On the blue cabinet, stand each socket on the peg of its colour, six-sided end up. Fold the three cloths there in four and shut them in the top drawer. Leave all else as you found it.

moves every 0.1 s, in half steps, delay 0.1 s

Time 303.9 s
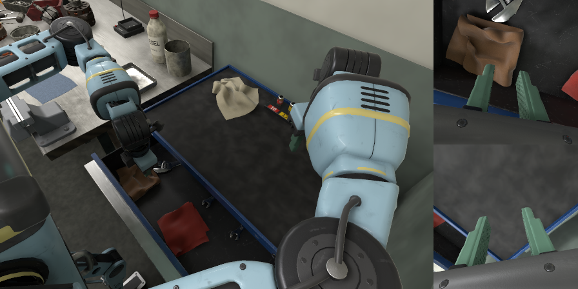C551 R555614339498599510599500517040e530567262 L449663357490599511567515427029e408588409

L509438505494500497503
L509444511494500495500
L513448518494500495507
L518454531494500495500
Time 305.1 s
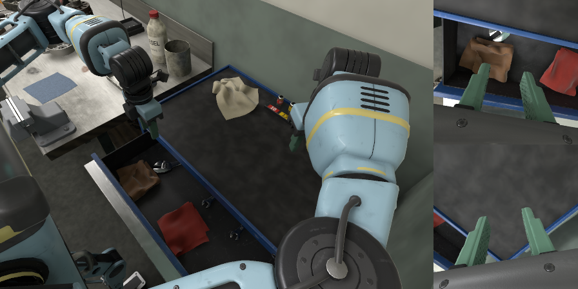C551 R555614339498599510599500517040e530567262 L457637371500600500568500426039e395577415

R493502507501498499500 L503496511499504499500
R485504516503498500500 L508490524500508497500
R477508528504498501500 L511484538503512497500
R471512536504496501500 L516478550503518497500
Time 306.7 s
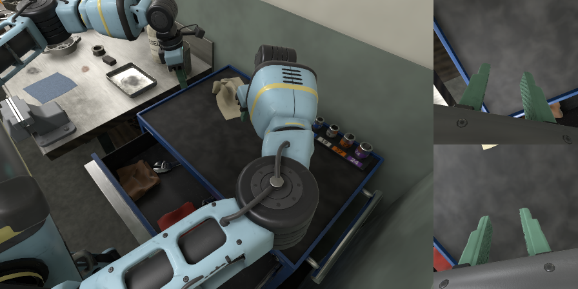C551 R528628380491596528595500531035e520578291 L480629421518598499506498400036e395580415

R478522556507494501500e470518546 L540514551503526491500
R483520544506496503500e473520538 L534516540501522493500
R490512534504498501500 L525510529503514494500
R492508523503498500500 L519506518501510496500
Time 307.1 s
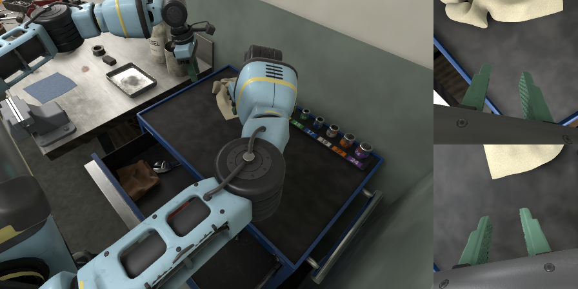C551 R523633392488594531594500534035e513581300 L488632431523597496487499401036e402582412

R496506510 L509508508
R499502504
L500498500501500499500
hold
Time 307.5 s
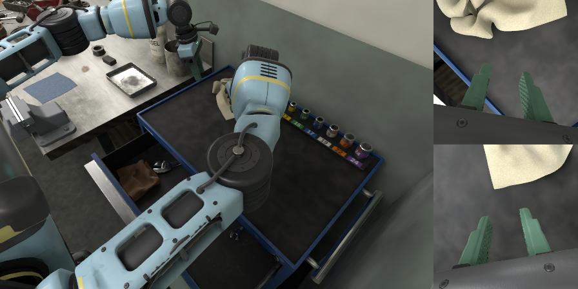C551 R523634394488594532594500535035e512582302 L490633433524597496484500401036e403583411

hold
R497508509503500500500 L497500500
R494516519504500501500 L494500500500502500500
R485522530506500503500 L490498499501506501500
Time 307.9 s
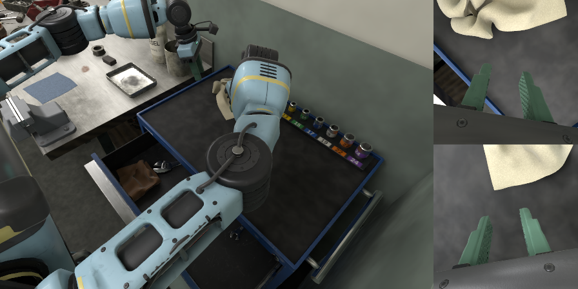C551 R522635395488594533594500535035e511584303 L489632433524597496484500401036e403583412

R480528542507500501500 L484496496500508503500
R480536547510498501500 L480496495500508503500
R480540547511498500500 L479496494500510503500
R484540537511500500500 L477496495500510503500
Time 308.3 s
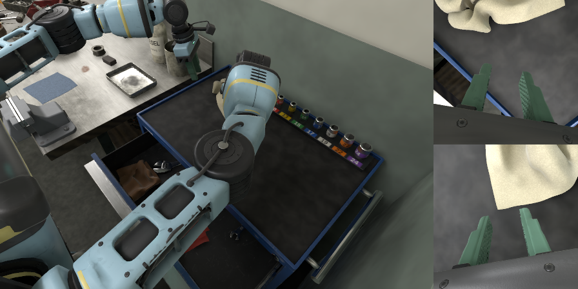C551 R518642404486591538593499536035e503590310 L486632432522597495478500402036e399583414

R488538527511500502500 L477494495500510503500
R493536516 L477496495500510503500
R495534509503500500500 L479496494500510503500
R496528504 L480496495501510501500
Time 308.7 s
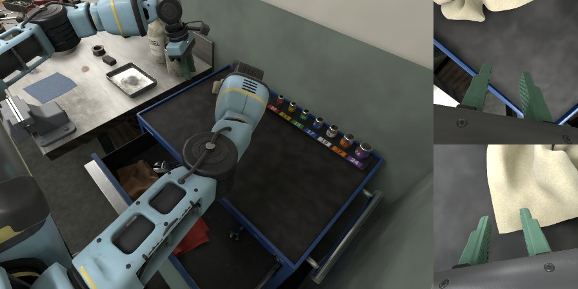C551 R516650409485589544593498536035e499595313 L481631431520598494470500404036e395582415

R499522501 L484496496501508501500
R500514500 L489498498500506503500
R500510500 L491500497
hold
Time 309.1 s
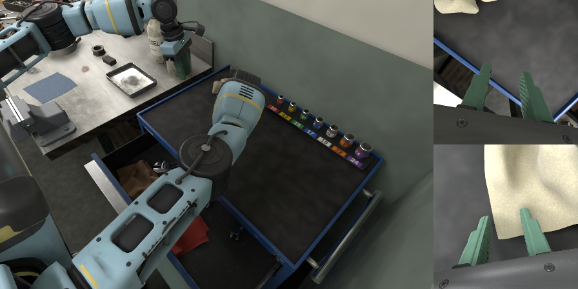C551 R515655410485589544593497536035e498597313 L477630430518598493465500406036e393582416

hold
hold
R500502500
R500506500
R500506500
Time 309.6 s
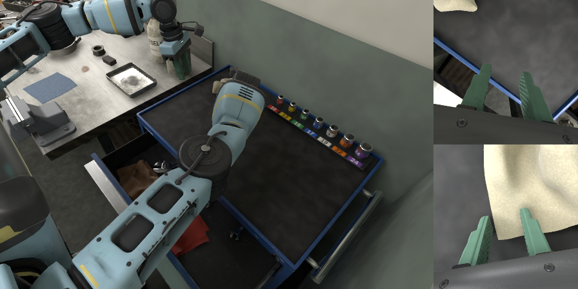C551 R515655410486589544593497536035e498598314 L477630430518598493465500406036e393582416

R500508500
hold
hold
R500508500500500500496
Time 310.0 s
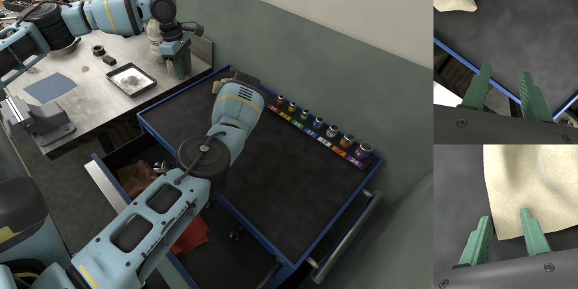C551 R515655410486589544593497536035e498598314 L477630430518598493465500406036e393582416

hold
R499508499499500501495
hold
hold
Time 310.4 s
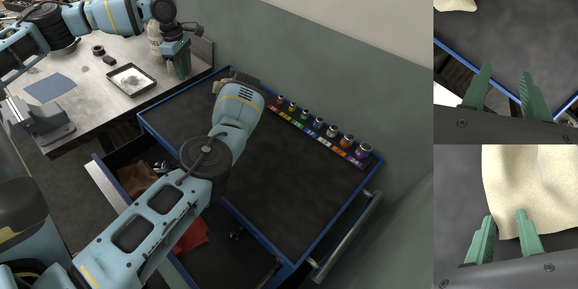C551 R516655410486588545593497536026e498598313 L477630430518598493465500406036e393582416

hold
R499508499499500501495
hold
hold
